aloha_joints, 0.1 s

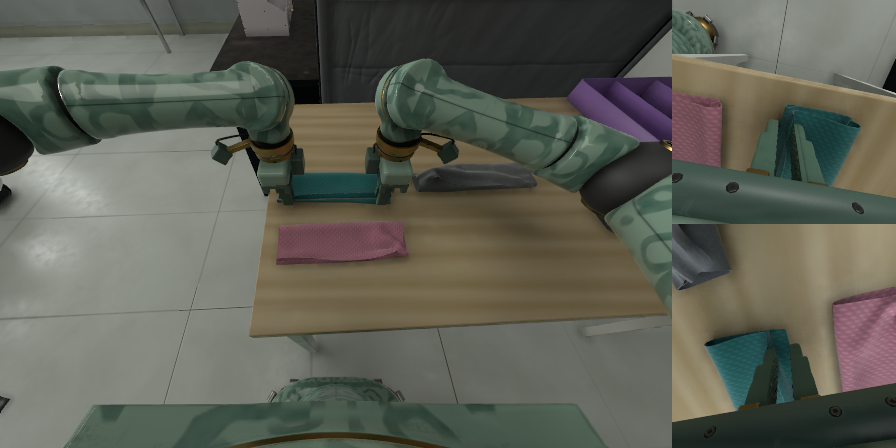R joints 94 28 -77 101 120 -120 22, 533 -97 26, 1 2 -100, -100 0 -1, 15. L joints 110 29 -98 101 120 -100 14, 534 102 24, 2 0 -100, 100 1 2, 15. Torso joints 164. Base. Head 0 57. Camera 221 0 401, 54 0 -84, 0 -100 0
[1.912, 0.498, -1.702, 1.765, 2.097, -1.740, 0.241, 0.13, 1.634, 0.483, -1.341, 1.763, 2.093, -2.103, 0.388, 0.13, 0.164, 0.000, 0.000, 0.000, -0.002, 0.999]

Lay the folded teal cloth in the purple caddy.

[1.923, 0.511, -1.708, 1.809, 2.115, -1.741, 0.271, 0.16, 1.644, 0.500, -1.351, 1.809, 2.120, -2.106, 0.425, 0.16, 0.164, 0.000, 0.000, 0.000, -0.005, 0.998]
